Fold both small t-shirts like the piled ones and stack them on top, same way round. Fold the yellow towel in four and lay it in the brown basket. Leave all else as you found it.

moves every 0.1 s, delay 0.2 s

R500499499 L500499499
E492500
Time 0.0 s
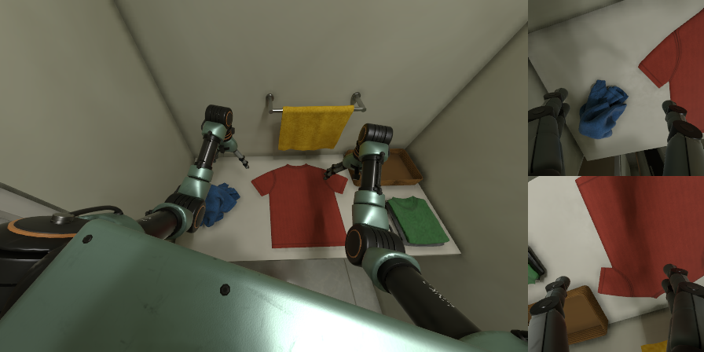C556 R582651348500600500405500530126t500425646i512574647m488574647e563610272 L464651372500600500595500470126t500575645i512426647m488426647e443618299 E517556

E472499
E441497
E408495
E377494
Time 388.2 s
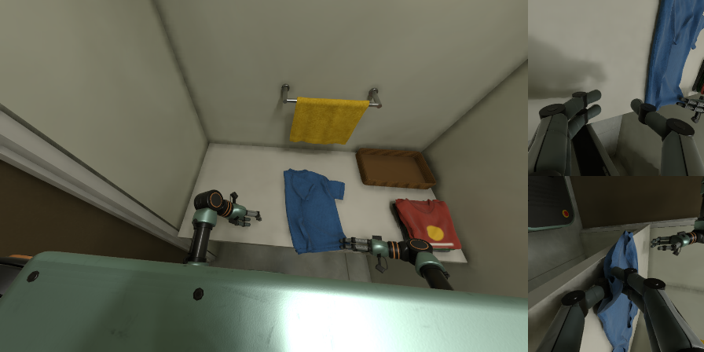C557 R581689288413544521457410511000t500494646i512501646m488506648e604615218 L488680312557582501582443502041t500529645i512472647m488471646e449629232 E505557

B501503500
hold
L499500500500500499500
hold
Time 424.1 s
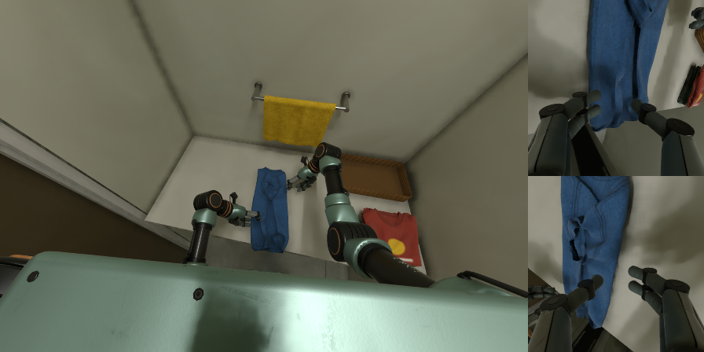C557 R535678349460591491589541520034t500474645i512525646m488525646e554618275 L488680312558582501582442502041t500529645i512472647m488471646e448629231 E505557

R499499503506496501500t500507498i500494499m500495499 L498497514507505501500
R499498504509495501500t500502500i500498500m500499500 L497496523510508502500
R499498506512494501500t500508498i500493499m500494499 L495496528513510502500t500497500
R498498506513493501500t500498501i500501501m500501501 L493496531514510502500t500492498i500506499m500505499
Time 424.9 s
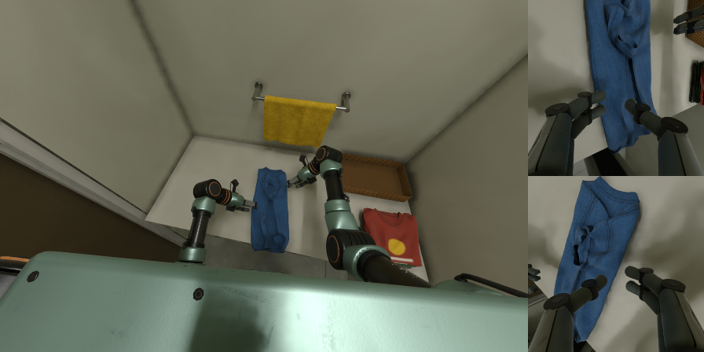C557 R534678353458591505584536540027t500478645i512521647m488522646e554621270 L486678328556582510581448474025t500520645i512479646m488478646e446631242 E505557

R497499506513492502500 L498498531515510502500
R497501506513492502500 L500499530515511502500
R496500508513493501500 L502499529514511502500
R495502507513493501500 L504500529514510502500
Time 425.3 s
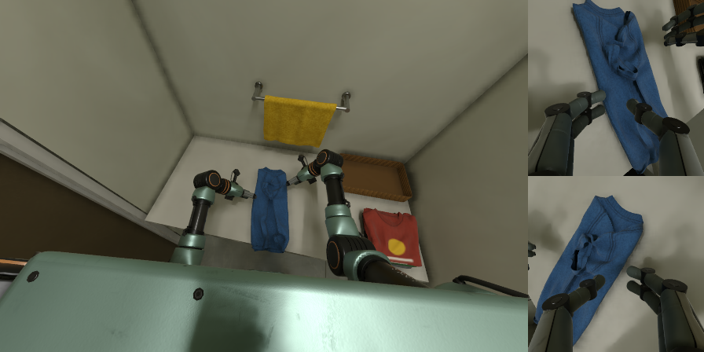C557 R533678356456588516579529555030t500476645i512523647m488523647e554622267 L484677341556581518577457452029t500523645i512478646m488477646e444630251 E505557

R494502507513493502500 L506502529514510502500
R495503507513493502500 L508503529515510502500
R495503508513492502500 L508503529515510502500
R494503507512492501500 L509504527514510502500
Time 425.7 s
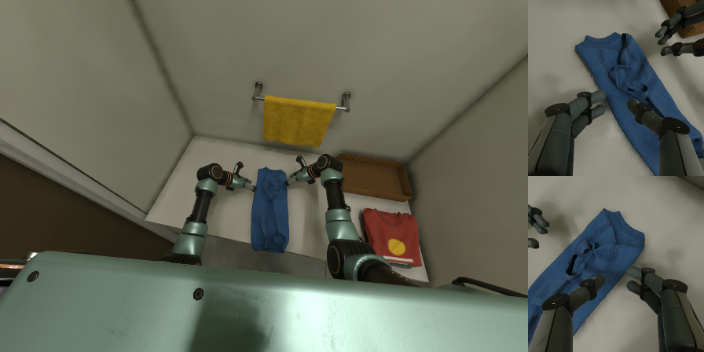C557 R531679360452583527572520567030t500476645i512523647m488523647e554623265 L486678353557578525569471434029t500524645i512478646m488477646e444629259 E505557

R494503508513493501500 L510505528514511502500
R493504508513493502500 L510505528514511502500
R494504507512493502500 L509504527514510503500
R496502506510494501500 L508503521512508502500
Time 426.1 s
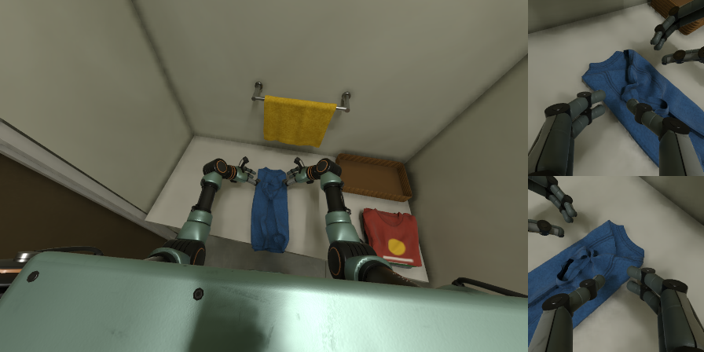C557 R528680364447577536564508577030t500476645i512523647m488523647e555624264 L490680366560574531558487420029t500524645i512478646m488477646e446626269 E505557

R497501504508496501500 L506502515509505501500
L502500506504502501500
L500499501
hold
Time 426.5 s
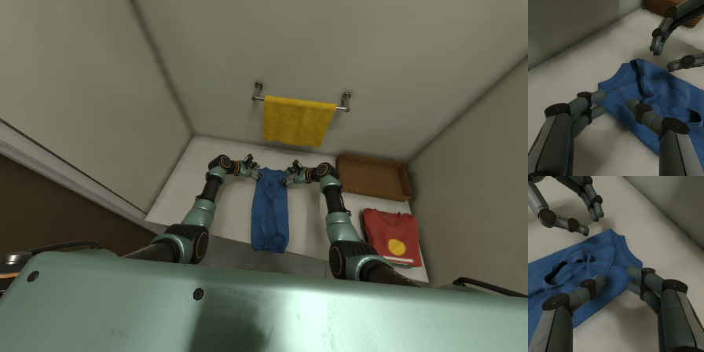C557 R526682367442570542557497582030t500476645i512523647m488523647e556624264 L493682375562569536548502412029t500524645i512478646m488477646e447623277 E505557

L500499499
R500500500500500499500
R500501502500500498500 L501501501500500501500
R499502505500501497500 L503503504500499502500
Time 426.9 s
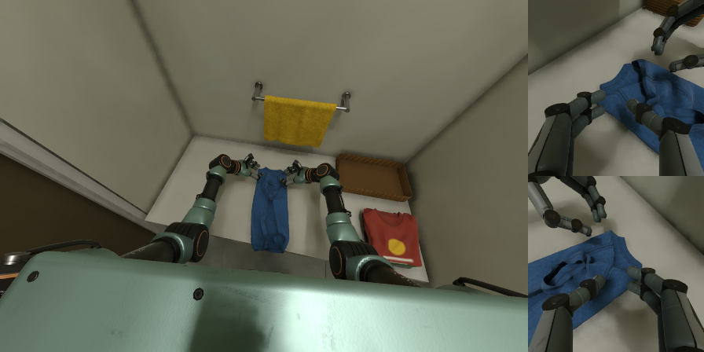C557 R526682367442569543556496582030t500476645i512523647m488523647e556624264 L494682376562569536548504412029t500524645i512478646m488477646e448622278 E505557

R499504508499502496500 L504505507500498504500
R499506511499503495500 L505506509500497506500
R500507512499503494500 L505507509499496507500
R500507512499504493500 L505507509499496507500
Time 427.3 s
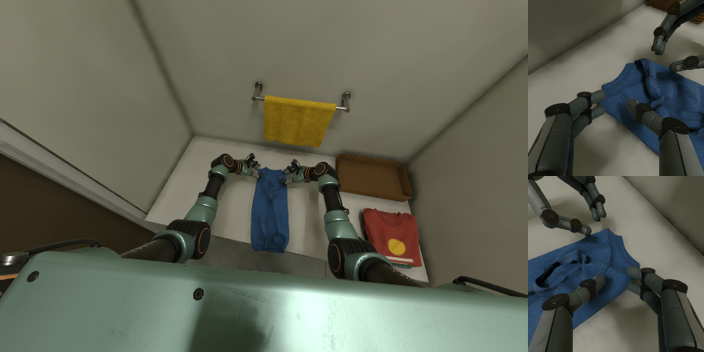C557 R526683369445572543557495582030t500476645i512523647m488523647e555622267 L495683378560571537549505413029t500524645i512478646m488477646e449621280 E505557

R500507512499504493500 L505507509500496506500
R500507511499503494500 L505507509500497506500
R500509508500502496500 L503509507500498504500
R500511505500501497500 L503509506500499503500
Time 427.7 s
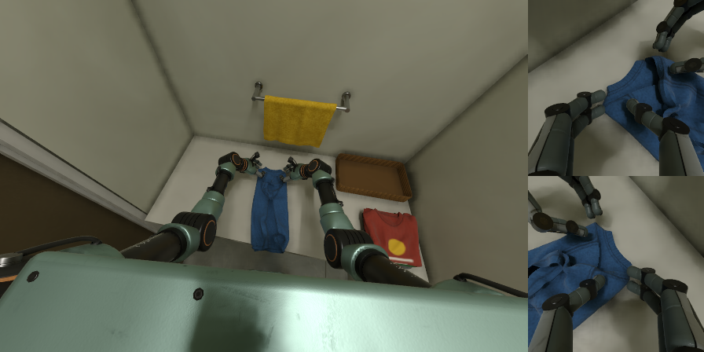C557 R526687375454577544561491579030t500476645i512523647m488523647e552619272 L497687382551577539552509415029t500524645i512478646m488477646e453618284 E505557

R500510502 L501508503
R500506500 L500505501
L499503499
hold
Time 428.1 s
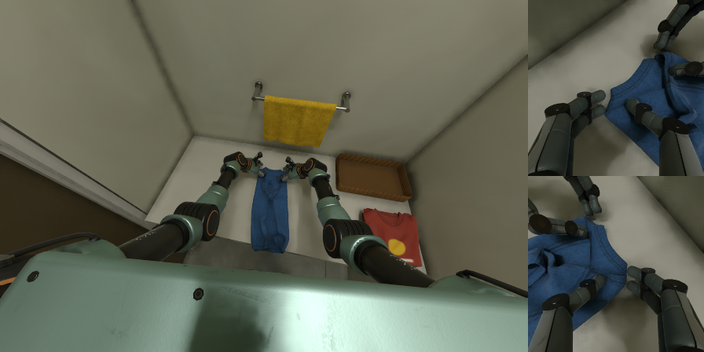C557 R526691378458579545562489578030t500476645i512523647m488523647e552616277 L498691385547579540554511416029t500524645i512478646m488477646e455614289 E505557

hold
R500500499
Rt500500501
hold
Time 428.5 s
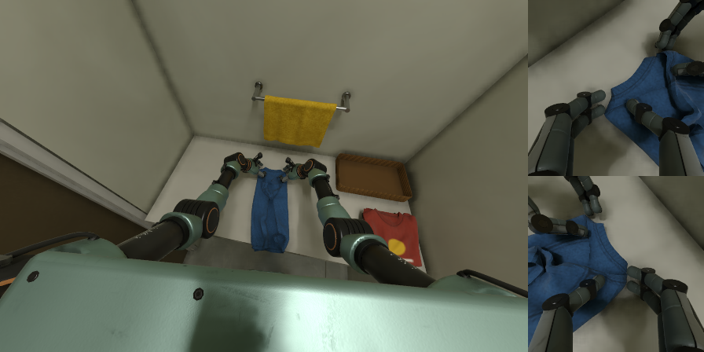C557 R527692378458579545562489578030t500476645i512523647m488523647e552616277 L498692385546579540554511416029t500524645i512478646m488477646e455614290 E505557

hold
hold
R500499499
R499500500 L501500499
R499501500t500499499 L501501500
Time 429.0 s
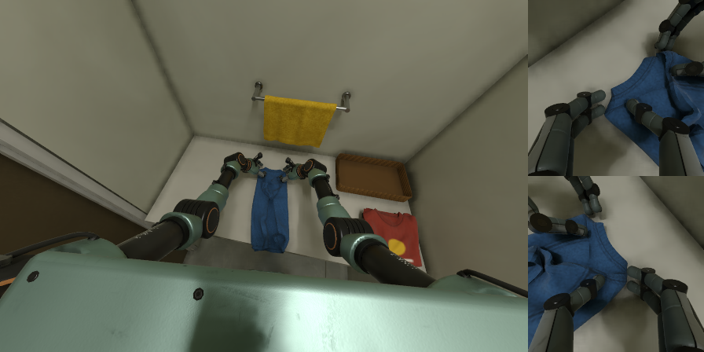C557 R527692378458579545562489578030t500476646i512523647m488523647e552616277 L498692385546579540554511416029t500524645i512478646m488477646e455614290 E505557

R498501500 L501501500
R498501500 L501501500
R499501500 L501501500
hold
